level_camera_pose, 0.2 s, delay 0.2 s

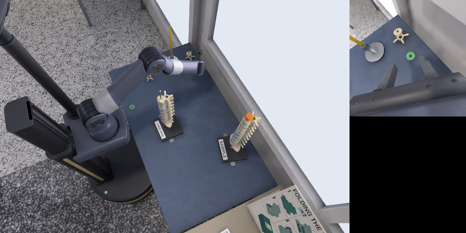R 88 1177 906, -2 75 67, 100 1 3, 53. Base. Camera 1287, -3 91 42, 100 3 0
R522794476498575567600501503053 B500500500

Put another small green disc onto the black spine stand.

R522803484500574567600500500053
